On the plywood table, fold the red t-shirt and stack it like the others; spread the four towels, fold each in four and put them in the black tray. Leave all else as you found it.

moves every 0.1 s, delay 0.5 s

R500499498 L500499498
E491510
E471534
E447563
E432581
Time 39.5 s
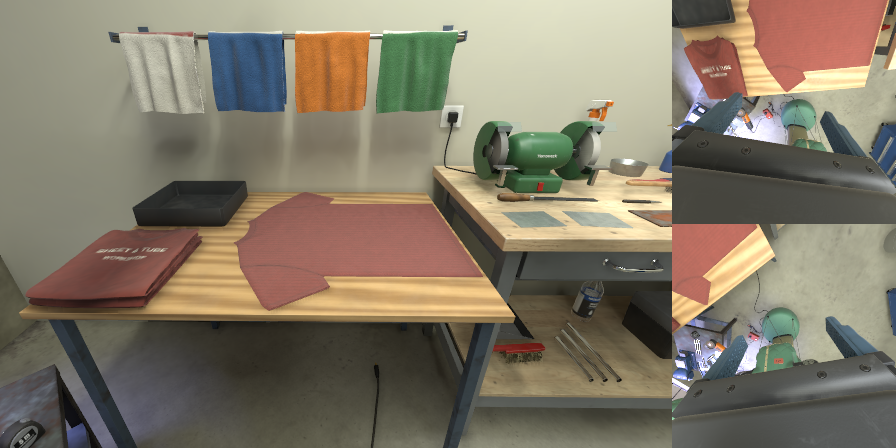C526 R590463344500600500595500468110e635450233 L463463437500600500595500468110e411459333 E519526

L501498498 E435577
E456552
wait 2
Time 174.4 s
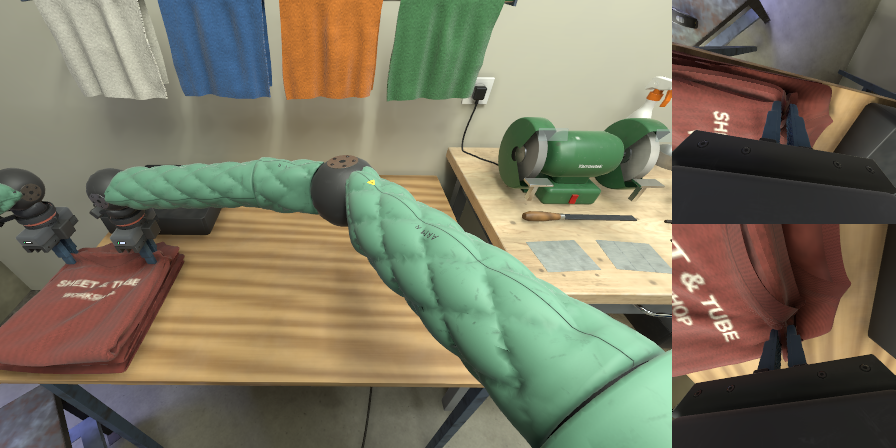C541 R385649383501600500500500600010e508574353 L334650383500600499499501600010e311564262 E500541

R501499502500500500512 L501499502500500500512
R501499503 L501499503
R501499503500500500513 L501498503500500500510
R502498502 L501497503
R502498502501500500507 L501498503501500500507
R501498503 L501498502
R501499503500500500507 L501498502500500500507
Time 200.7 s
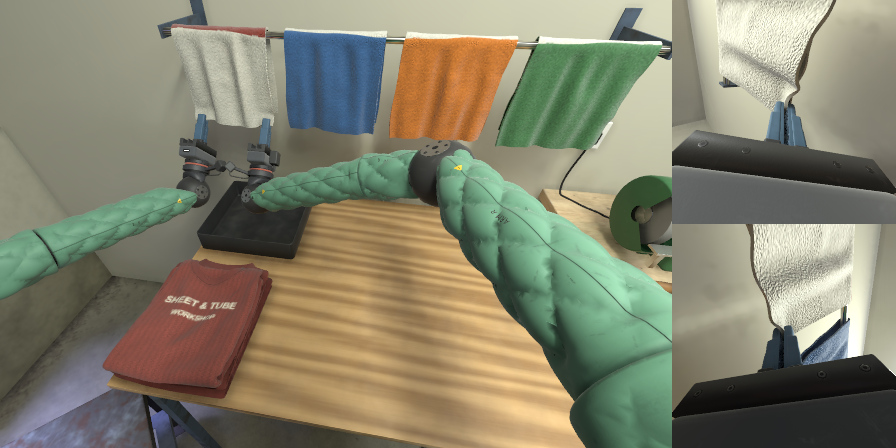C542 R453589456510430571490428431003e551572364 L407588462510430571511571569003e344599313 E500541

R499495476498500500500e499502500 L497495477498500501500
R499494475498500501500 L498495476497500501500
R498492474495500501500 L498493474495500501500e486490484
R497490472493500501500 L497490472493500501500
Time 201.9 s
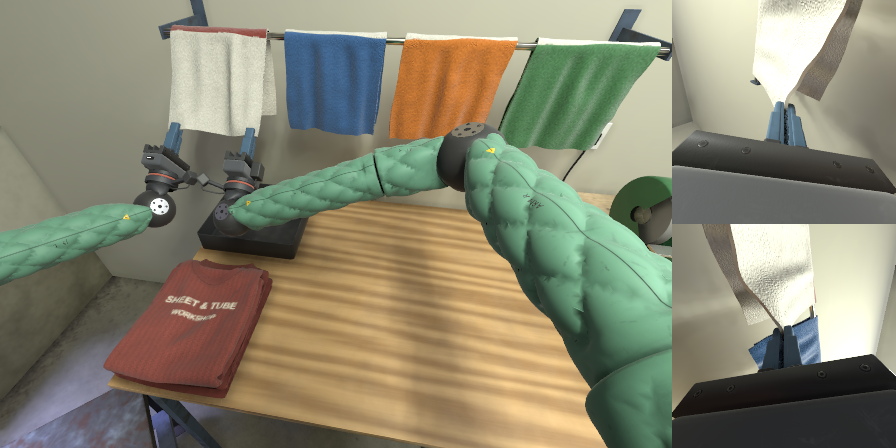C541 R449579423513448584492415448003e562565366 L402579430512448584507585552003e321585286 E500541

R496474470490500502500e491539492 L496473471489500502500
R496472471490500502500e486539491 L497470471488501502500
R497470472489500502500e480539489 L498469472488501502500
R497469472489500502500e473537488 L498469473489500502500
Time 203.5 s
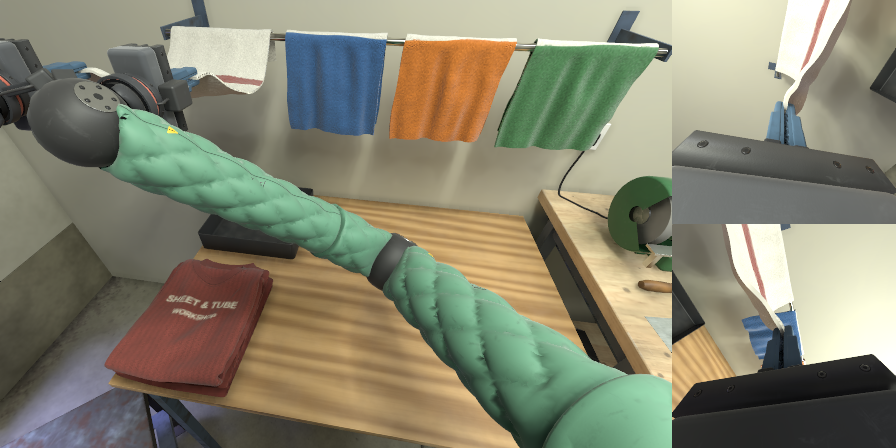C541 R443535381514510598501400510003e527612349 L395535388514509599498600491003e307552240 E500541

hold
hold
hold
hold
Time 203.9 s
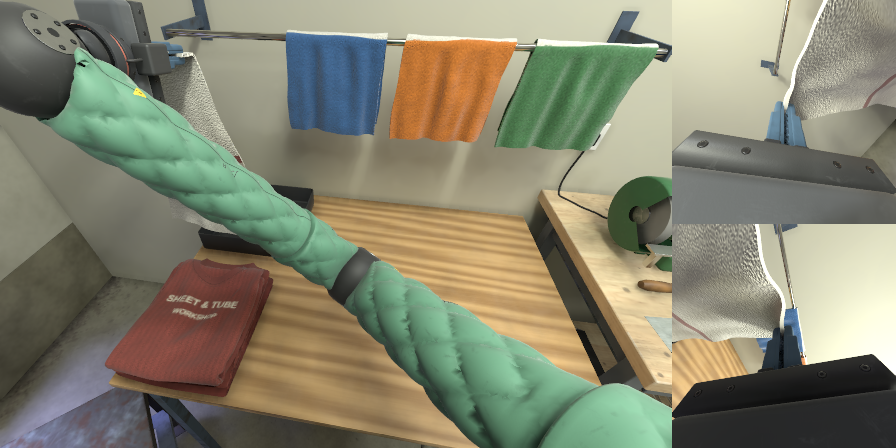C541 R443529377514518597503402517003e513616342 L395525381515524596496597477003e308551241 E500541

hold
R501499498499500500500
R502499499
hold
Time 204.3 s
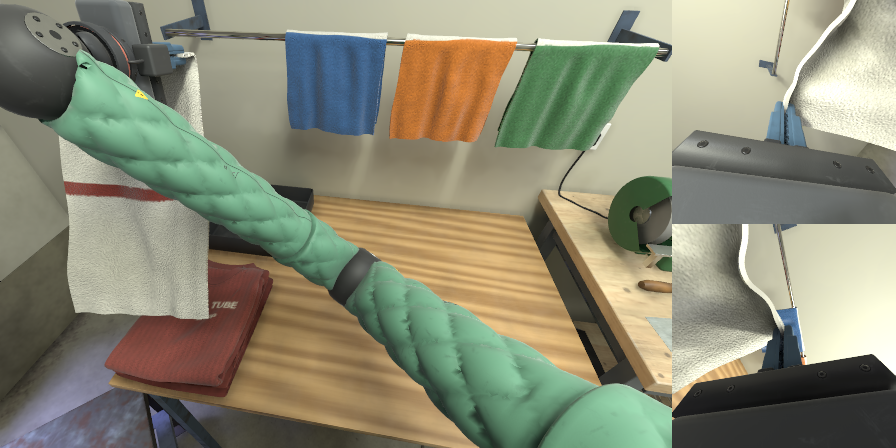C541 R443529377514517597503402517003e513616342 L395525381514524596496597476003e307551240 E500541

hold
R501498498
hold
hold
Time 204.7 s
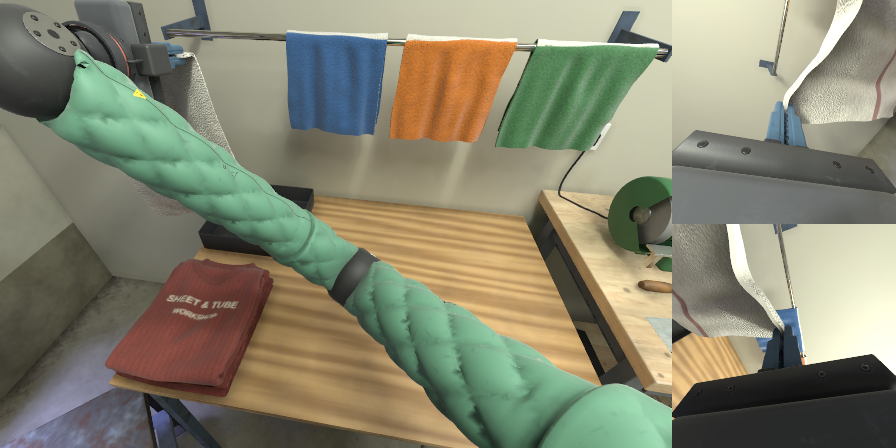C541 R443529377514518597503402518003e512616342 L395525381514524596496597476003e307551241 E500541

hold
hold
hold
hold
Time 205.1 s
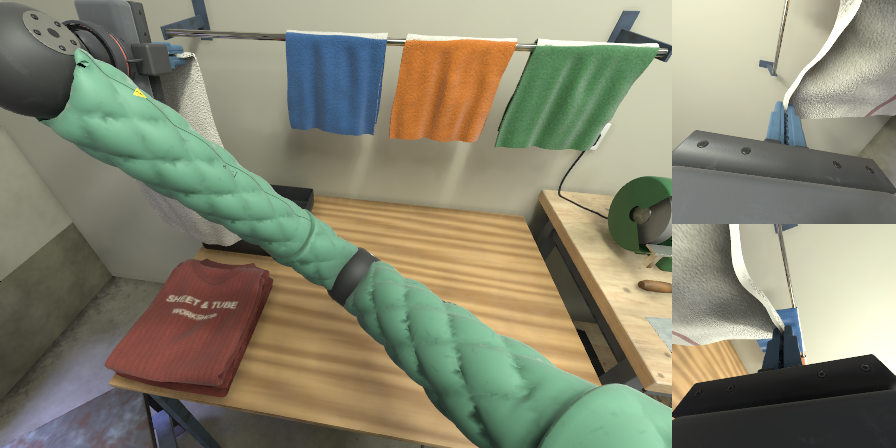C541 R443529377514518597503402518003e512615342 L395525381514524596496597476003e307551241 E500541

hold
hold
hold
hold
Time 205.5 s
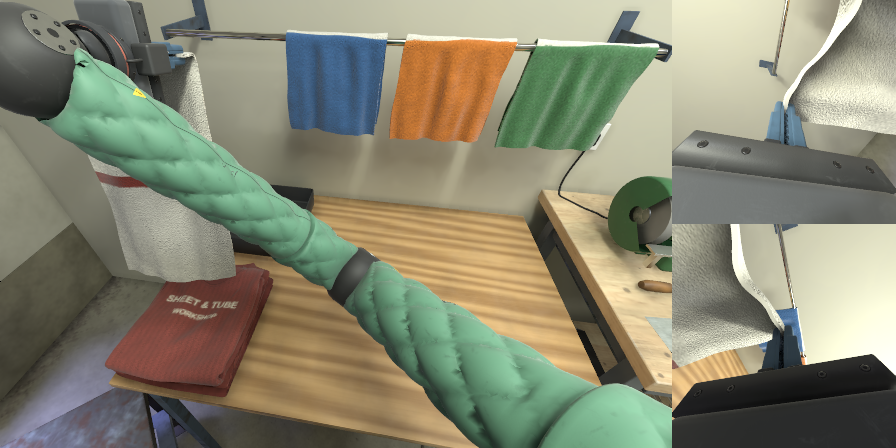C541 R443529377514518597503402518003e512616342 L395525381514524596496597476003e307551241 E500541

hold
hold
hold
hold
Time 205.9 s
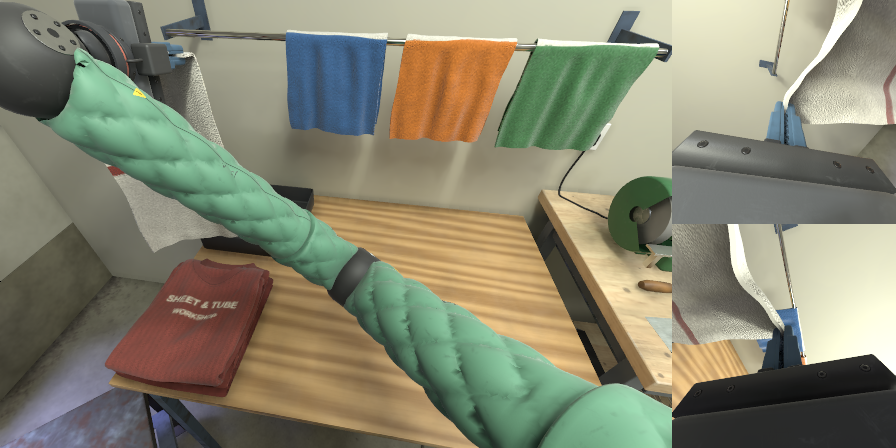C541 R443529377514518597503402518003e512616342 L395525381514524596496597476003e307551241 E500541

hold
hold
hold
hold
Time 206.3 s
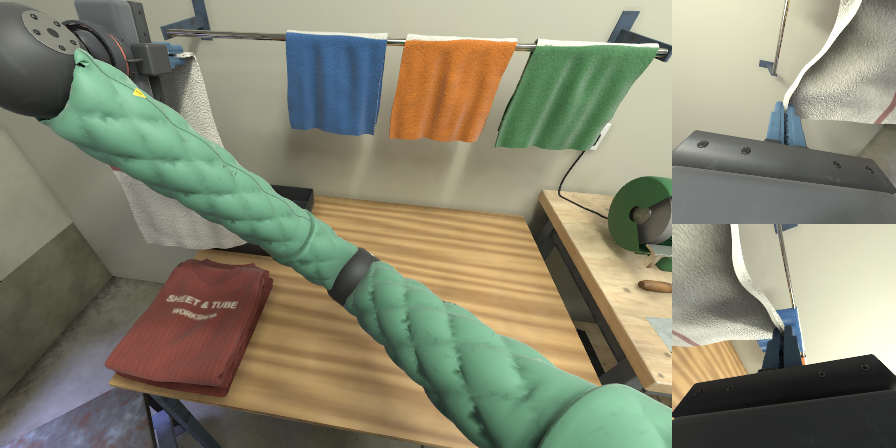C541 R443529377514518597503402518003e512616342 L395525381514524596496597476003e307551241 E500541

hold
hold
hold
hold
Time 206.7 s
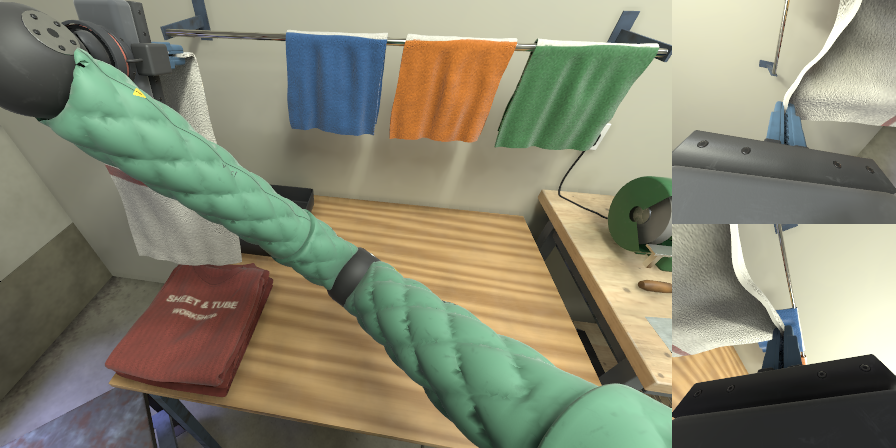C541 R443529377514518597503402518003e512616342 L395525381514524596496597476003e307551241 E500541

hold
hold
hold
hold
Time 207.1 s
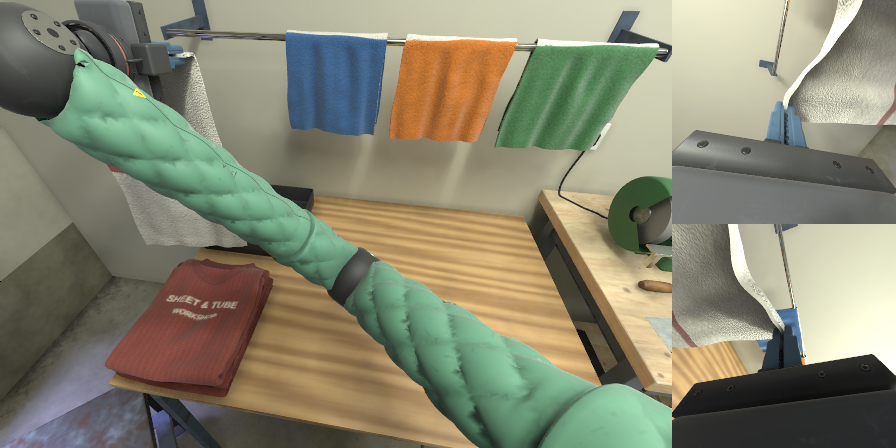C541 R443529377514518597503402518003e512616342 L395525381514524596496597476003e307551241 E500541

hold
hold
hold
R508499506 L508501508
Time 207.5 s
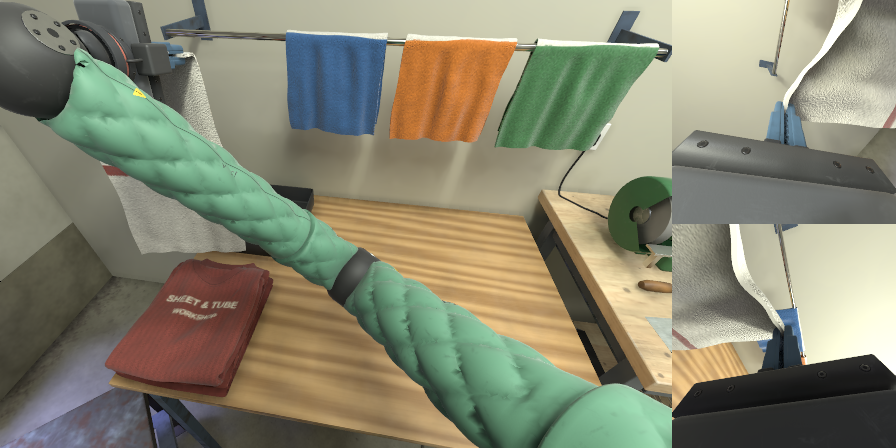C541 R443529377514518597503402518003e512616342 L395525381514524596496597476003e307551241 E500541

R514499513 L515504517501500500500
R519501518 L520506522502500500500
R521501517499500500500 L521506521502500500500
R522501515 L523505519502500500500
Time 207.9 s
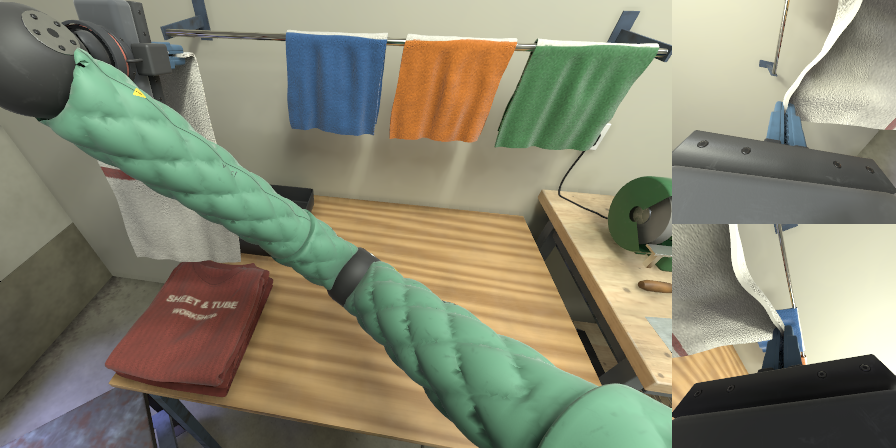C541 R443529377514518597503402518003e512616342 L395525382514524596496597476003e307551241 E500541

R523501513 L524504516502500500500
R524502513 L526505516502500500500
R526503514499501500500 L527506516
R529503514497501500500 L529507516499500500500
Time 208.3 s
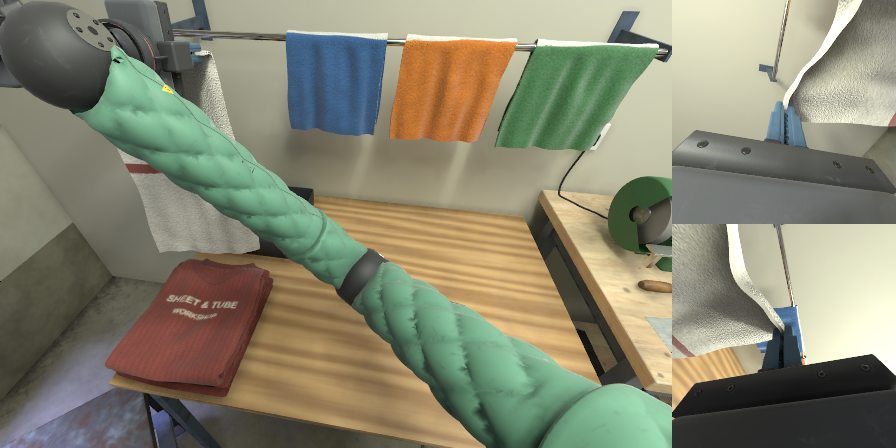C541 R450530384514519597503402519003e518618343 L402528390515522596497598478003e309552253 E500541

R533504515496500500500 L533507516496500500500e514504543
R536505514495500501500 L536506515495499501500e516501545
R540507513495500501500 L540506513495500501500
R543508512495500501500 L544508512495500501500
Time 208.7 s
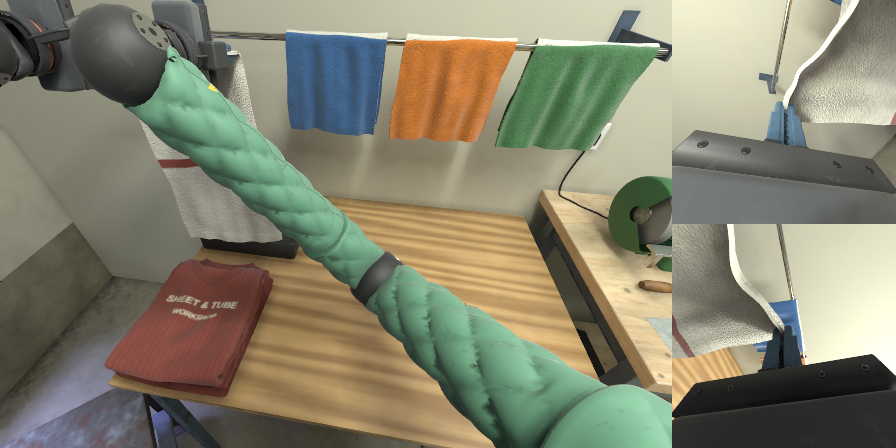C541 R461532392515520597503402520003e526621344 L414531399515520597497598481003e312555268 E500541

R543508512495500501500 L544507512495500501500
R544508512495501501500 L545507512495500501500
R544509512495501501500 L543507511495500500500
R542509511495500501500 L542508509495500500500e529500541
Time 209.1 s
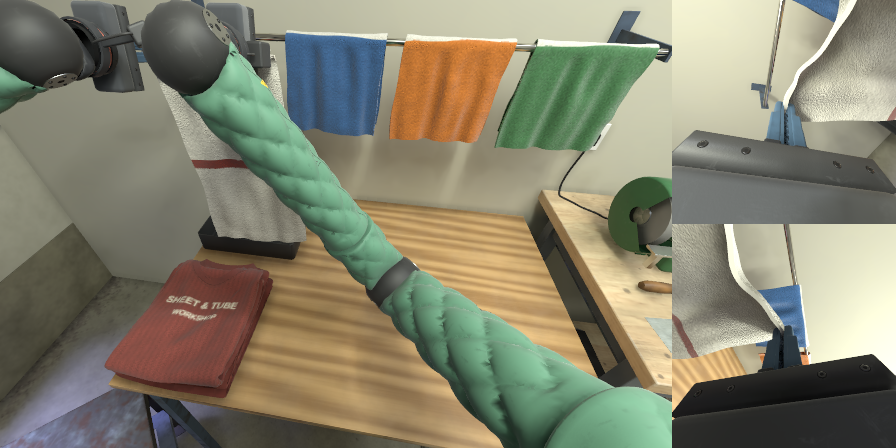C541 R476535398514527595503404527003e534625344 L429536405514527595496596474003e318556288 E500541

R540509510495500501500 L540508509495500501500
R538508509495500500500 L539508509495500501500
R537509509494500500500 L538509509494500501500
R537510509494500501500 L537510509494500501500
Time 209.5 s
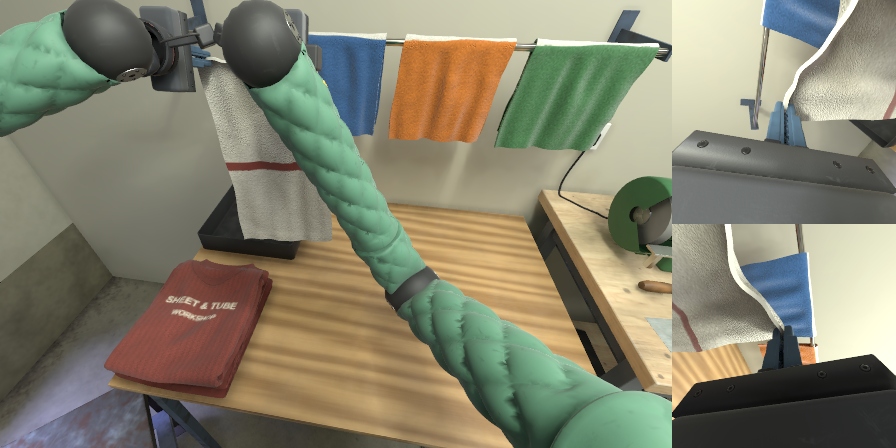C541 R495540404514534593505406534003e544630342 L447540411514534593495594467003e330558308 E500541

R537510509495500501500 L536510509495500501500
R535510508495501501500 L535510508495500501500e528502527
R534510507495501501500 L534510508495500501500e528500525
R532510507495500501500 L532510507495500501500
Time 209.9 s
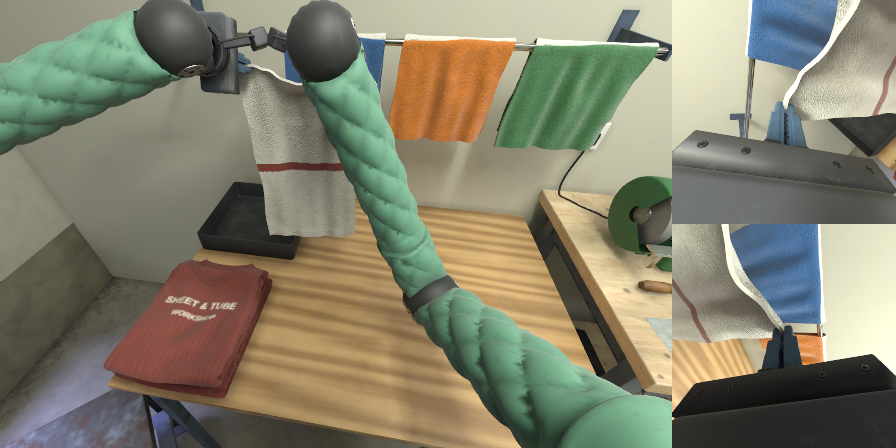C541 R510544408513542590505409541003e553633341 L463544415513541590494591459003e342557323 E500541

R531509507495500501500 L531509506495500500500
R529512506495500500500 L529512505495500501500
R526509506495500500500e509506497 L526509506495500501500
R523508505495500501500e506506497 L523508506495500500500
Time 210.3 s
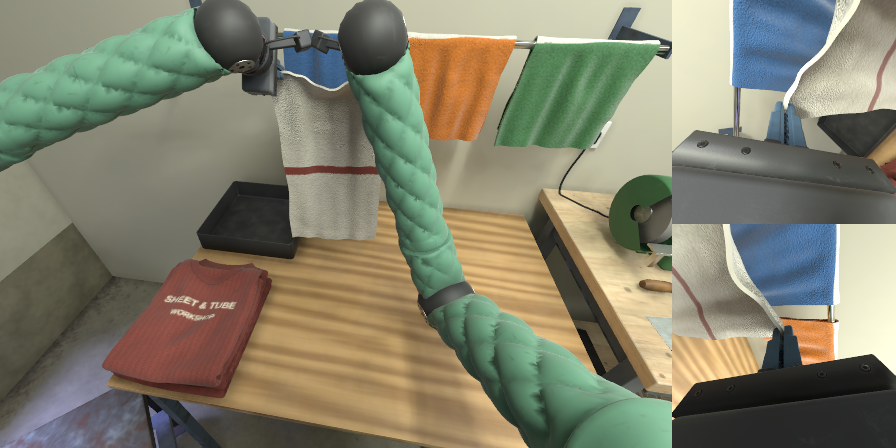C541 R523548412513548587507412547003e560635340 L476548419513547587493588453003e354556335 E500541

R521508505496500501500 L521509505496500500500
R519508504496500501500 L518508504496500501500
R517508503496500501500 L518507503496500501500
R516508503496500500500 L516507503496500501500
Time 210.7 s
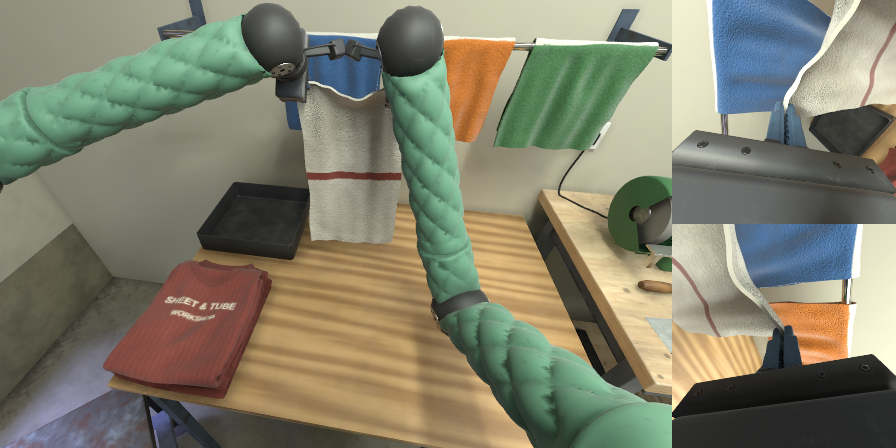C541 R535554415513554583507416553003e566638337 L487554422512554584492584447003e364557343 E500541

R514507503496500500500 L514507502497500501500
R509504501 L509504501498500500500
hold
hold
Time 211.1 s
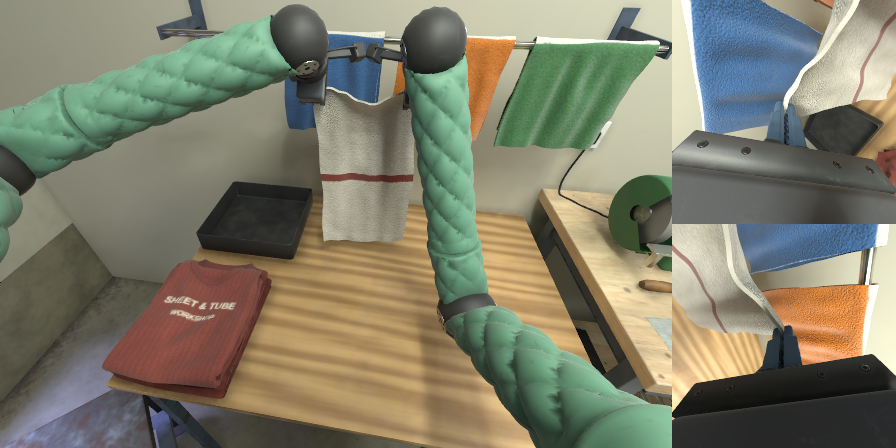C541 R544558418512560579508420559003e570639336 L496558425512559580491580441003e373558348 E500541

hold
hold
hold
hold
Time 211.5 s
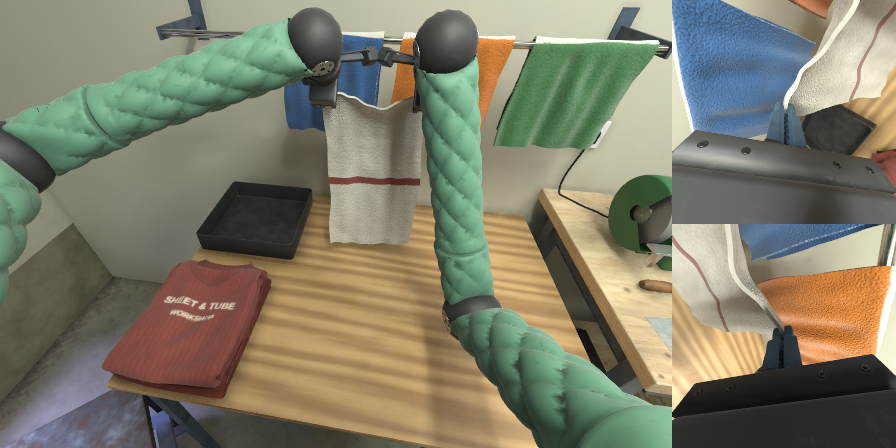C542 R546560419512562578508421561003e571640335 L499560426512561578491579439003e376558350 E500541

hold
hold
hold
hold
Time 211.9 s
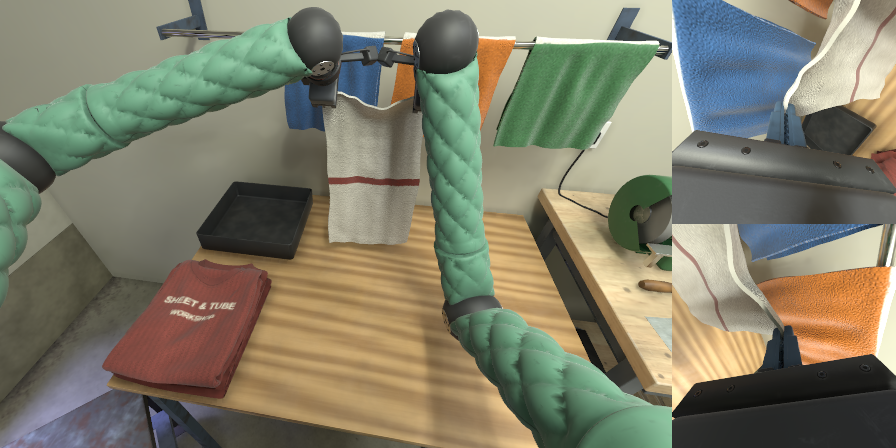C541 R546560419512562578508421561003e571640336 L499560426512561578491579439003e376558350 E500541

hold
Re513498501
R501498499e531492503 Le501500501
Re541488503
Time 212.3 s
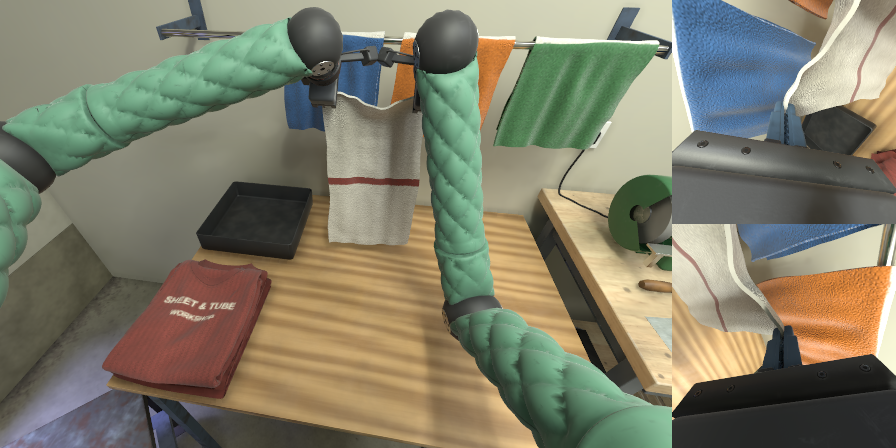C541 R546560419512562578508421561003e571640336 L499560426512561578491579439003e376558350 E500541

Re543485503
Re541484502
Re540483501
Re539481501
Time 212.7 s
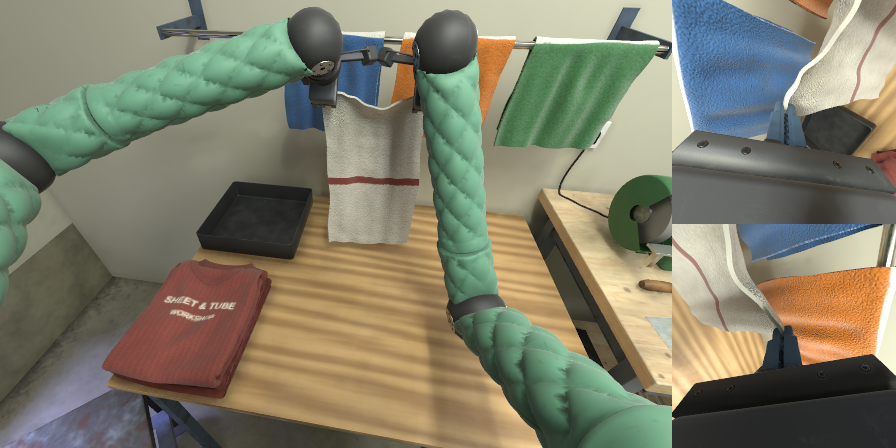C541 R546560419512562578508421561003e578638336 L499560426512561578491579439003e376558350 E500541

Re538479501
Re537477500
Re536477499
Re534475499
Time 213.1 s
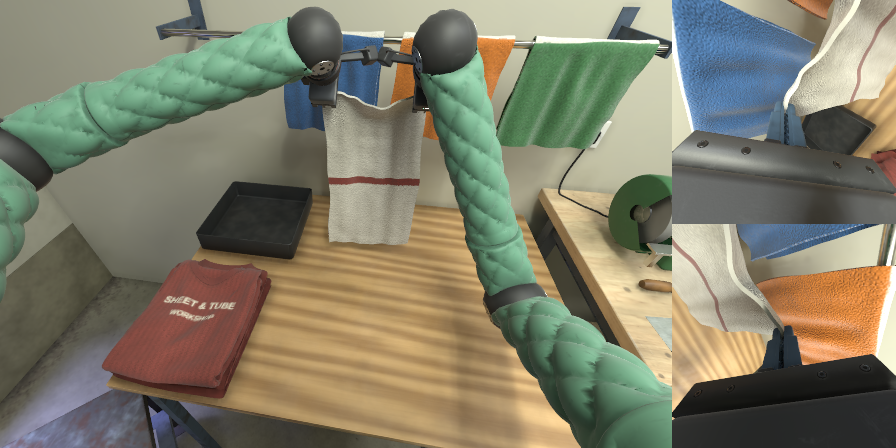C541 R546560419512562578508421561003e596630338 L499560426512561578491579439003e375557350 E500541

Re533473499
Re530472499
Re530470498
Re528470498
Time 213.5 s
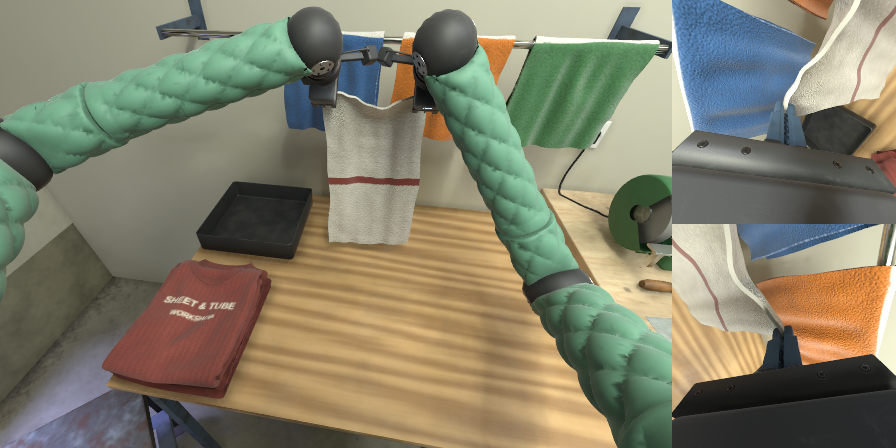C541 R546560419512562578508421561003e612620338 L499560426512561578491579439003e375557350 E500541

Re525469498
Re524469497
Re522467497
Re520467497
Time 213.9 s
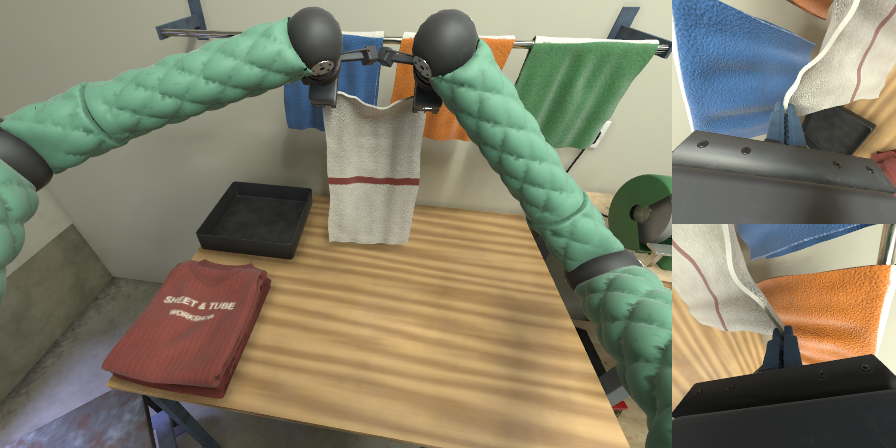C541 R546560419512562578509421561003e627607337 L499560426512561578491579439003e375557350 E500541

Re517469497
Re515467497
Re516466496
Re513468496
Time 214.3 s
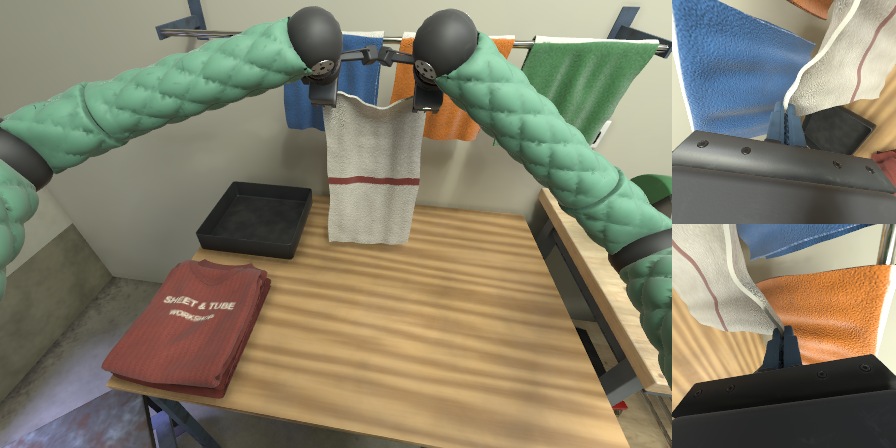C541 R546560419512562578508421561003e638592336 L499560426512561578491579439003e375557350 E500541

Re510467497
R498498498e509467497
Re507470497
hold
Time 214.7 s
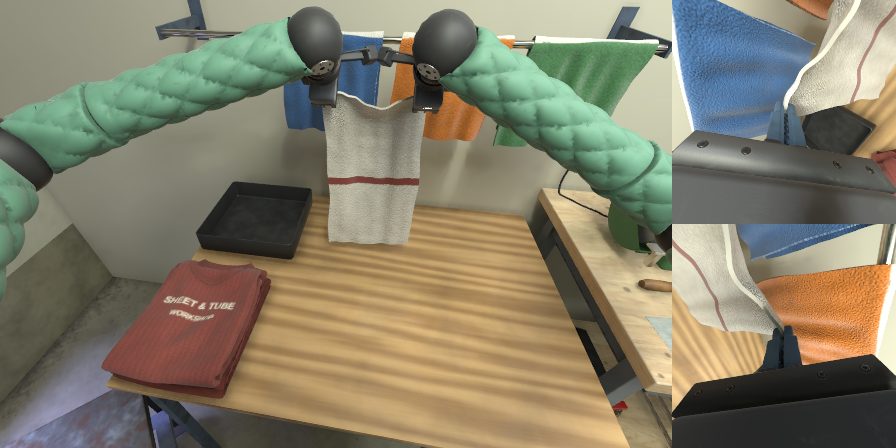C541 R546560419512562578508421561003e646576334 L499560426512561578491579439003e375557350 E500541

Re499495501
R499499499
hold
hold
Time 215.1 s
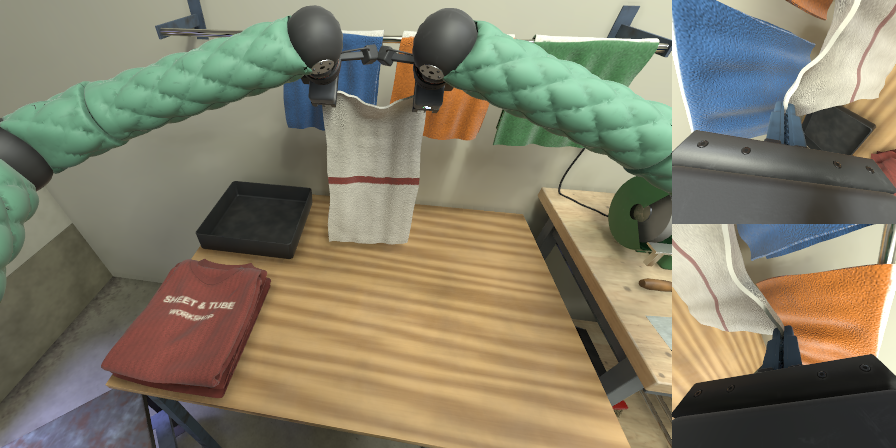C541 R546560419512562578509421561003e652561331 L499560426512561578491579439003e375557350 E500541

hold
hold
hold
hold
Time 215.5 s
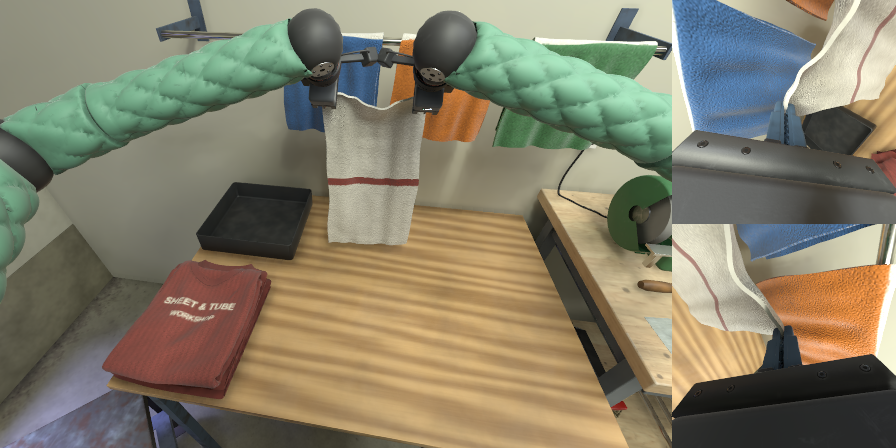C541 R546561419512562578509421561003e652560331 L499561426512561578491579439003e375558350 E500541

hold
hold
hold
hold
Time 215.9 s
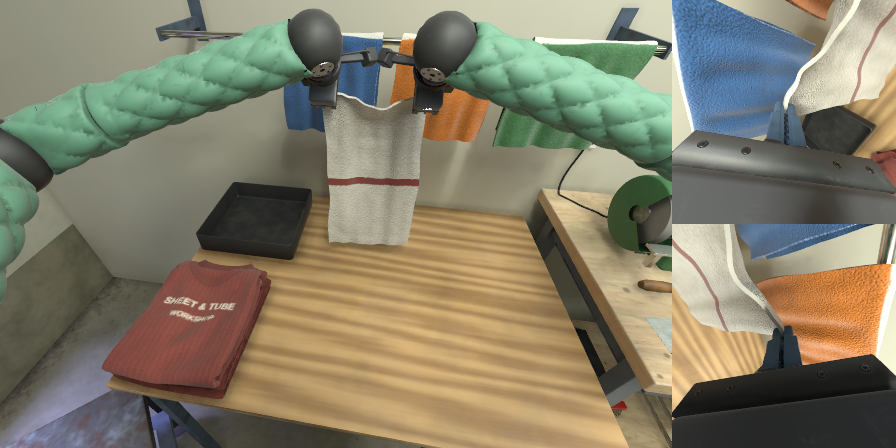C541 R546561419512562578509421561003e652560331 L499560426512561578491579439003e375558350 E500541

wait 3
R498499508 L495499508499500500500
R497500516499500501500 L491500517498500500500
R495501517498500501500 L489501518498500500500
R495501513 L490502514
R495501508499500500500 L491502509499500500500
R496502503499500500500 L493502503498500500500
